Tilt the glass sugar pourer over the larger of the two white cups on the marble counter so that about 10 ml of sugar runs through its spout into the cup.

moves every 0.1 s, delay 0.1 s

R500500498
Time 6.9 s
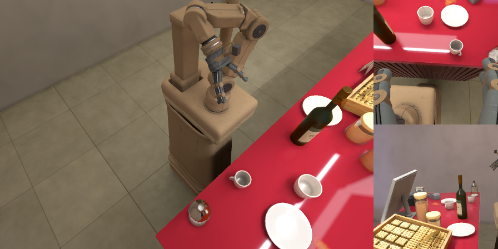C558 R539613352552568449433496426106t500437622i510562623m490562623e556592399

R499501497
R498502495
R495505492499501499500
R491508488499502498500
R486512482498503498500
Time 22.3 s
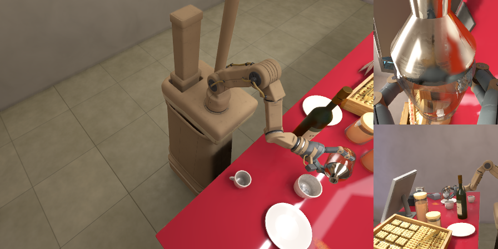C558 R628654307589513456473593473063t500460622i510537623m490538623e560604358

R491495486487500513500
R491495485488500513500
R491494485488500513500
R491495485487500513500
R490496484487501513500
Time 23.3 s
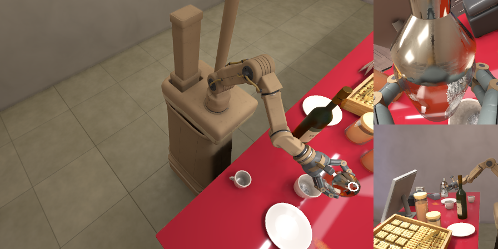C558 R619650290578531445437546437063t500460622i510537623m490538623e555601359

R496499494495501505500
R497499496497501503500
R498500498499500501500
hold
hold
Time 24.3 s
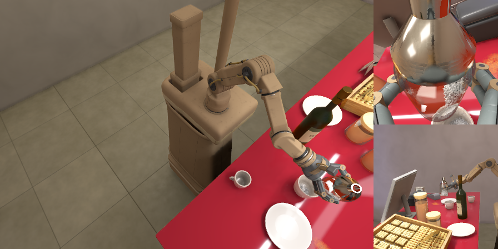C558 R617649287575532442434534434063t500460622i510537623m490538623e554601359

R491499498
R483500497
R475500496
R465500495500501501500
R458501494499501502500
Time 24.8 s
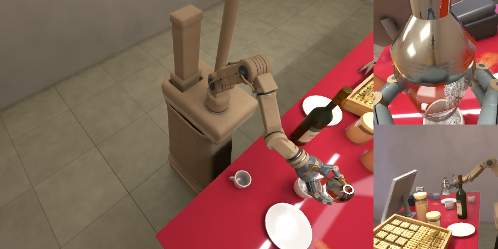C558 R611649286575532442434534433063t500460622i510537623m490538623e551600359

R454502493499501502500
R451502493499502502500
R450503493498503502500
R450503493498503503500
R450505493498504504500
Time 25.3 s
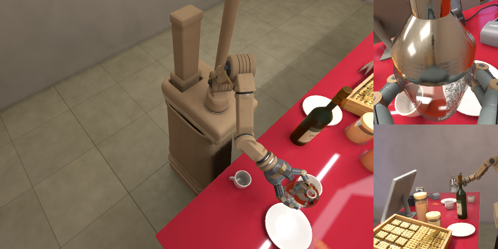C558 R585650282572533439431530435063t500460622i510537623m490538623e540599358

R451506493497504504500
R451506493497504504500
R451507492497505505500
R451509492496506506500
R451510493496506506500
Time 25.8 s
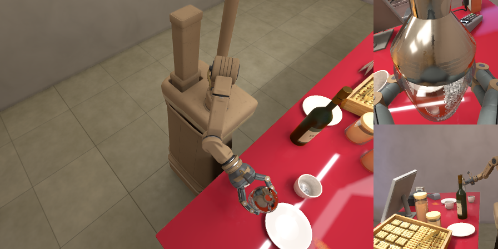C558 R558654278565534432424522438063t500460622i510537623m490538623e530600357

R452512493496506506500
R452514493496507507500
R453517493495507507500
R456520494495507507500
R460524494496506506500
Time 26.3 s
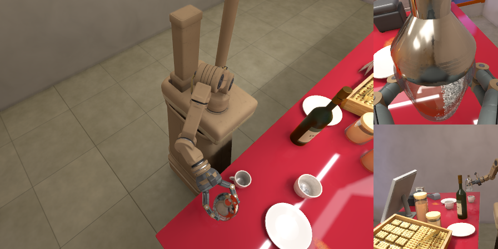C558 R531661274553535423416508446063t500460622i510537623m490538623e519606354

R466526494498504504500
R477526496499503503500
R487524498
R494518499
R499511499
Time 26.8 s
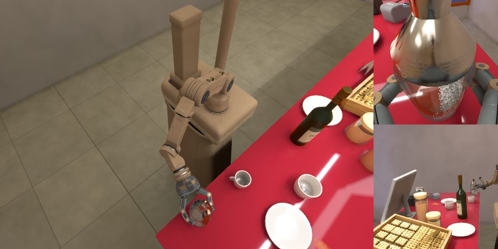C558 R515674272546534418413500451063t500460622i510537623m490538623e510617350

R501505499
hold
hold
hold
Rt500519498i500484498m500484498
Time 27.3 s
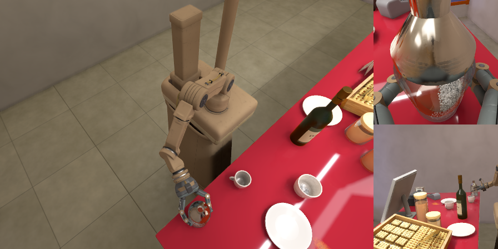C558 R515677272545534418413500452063t500460622i510537623m490538623e509619349

Rt500501500i500500501m500500501
Rt500499500i500501500m500501500
Rt500499500i500501500m500501500
Rt500499500i500501500m500501500
Rt500498500i500502500m500502500
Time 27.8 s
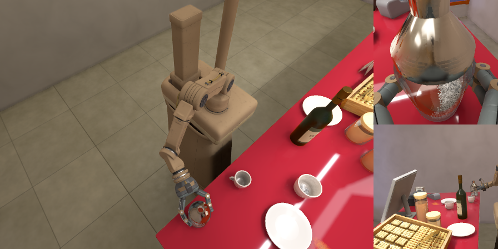C558 R515677272545535418413500452068t500458622i510539624m490540623e509619349

Rt500492500i500509500m500509500
Rt500486500i500513500m500513500
Rt500486500i500517499m500517499
Rt500488501i500515499m500515499
Ri500511499
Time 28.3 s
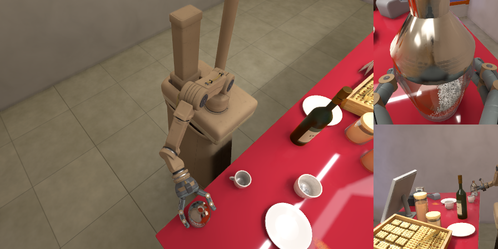C558 R515677272545535418413500452093t500445622i510552624m490553624e509619349

Rt500495500
hold
hold
Rt500499500
hold
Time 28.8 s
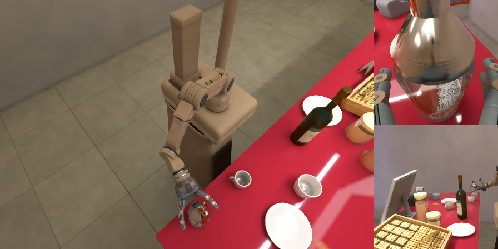C558 R515677272545535418413500452106t500437622i510563623m490563623e509619349

hold
hold
hold
hold
R500500501
R499498503
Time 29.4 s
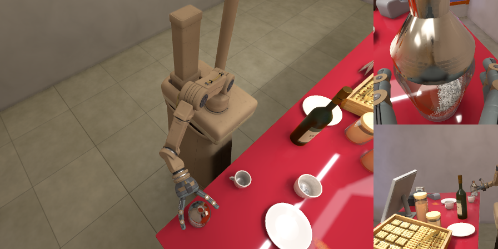C558 R515677272545535418413500452106t500436622i510563623m490563623e509619349

R497496507
R494493511
R491489516
R489485521
R488481523
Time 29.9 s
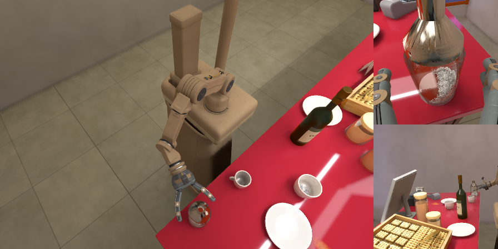C558 R511673278545534418412500452106t500436622i510563623m490563623e508615352

R489479522
R491480519
R493483514
R495487510
R497492506
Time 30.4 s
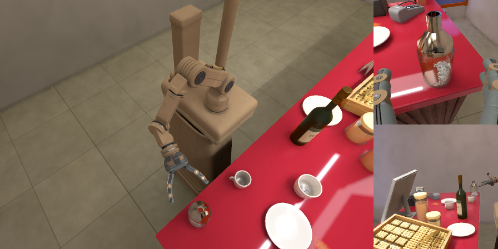C558 R505663289545535418412500452106t500436622i510563623m490563623e507607362

R499496502
hold
R500500499
hold
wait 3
R503501499
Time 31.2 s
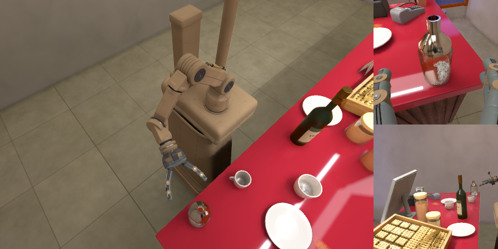C558 R504661290545535418413500452106t500436622i510563623m490563623e507605363

hold
hold
hold
hold
hold
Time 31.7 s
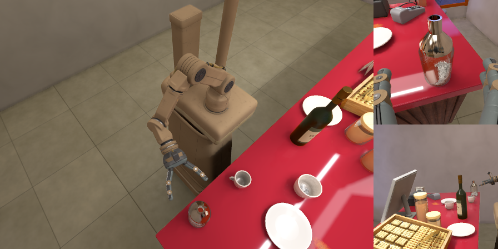C558 R505661290545535418413500452106t500436622i510563623m490563623e507605363

hold
hold
hold
hold
hold
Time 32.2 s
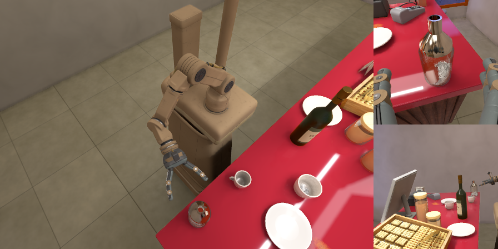C558 R505661290545535418413500452106t500436622i510563623m490563623e507605363

done
